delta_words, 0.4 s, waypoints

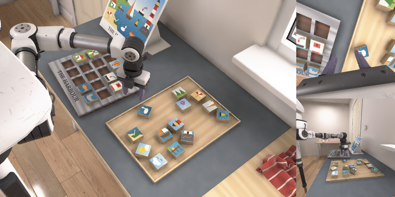R -32 910 790, 0 100 0, 91 0 -41, 55. Base. Camera 982, 2 76 64, 100 -3 0

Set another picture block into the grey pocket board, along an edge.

R right 43 down 17 near 43 ccw 6 B500500500
